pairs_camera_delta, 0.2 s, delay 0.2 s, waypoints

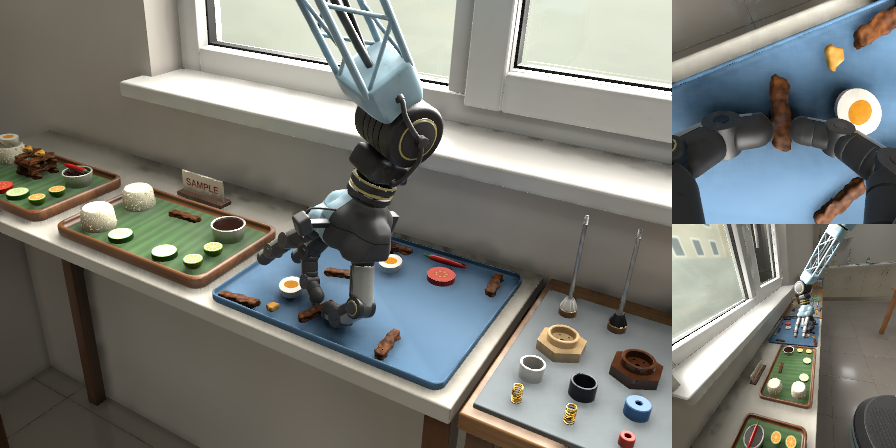R -21 113 930, -35 84 41, -53 -54 66, 11, tips 0 -20 158, 30 114 165, 0 14 160, -30 115 164. Camera 1336, 2 -89 -45

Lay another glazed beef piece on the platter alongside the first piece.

position x=+0 y=-13 z=-7 rotation rx=+0.0 ry=+0.4 rz=+0.3 grip=-11 thumb thumb_x=+0 thumb_y=+3 thumb_z=-1 index index_x=+0 index_y=+0 index_z=-1 middle middle_x=+0 middle_y=-3 middle_z=-2 ring ring_x=+0 ring_y=+1 ring_z=+0
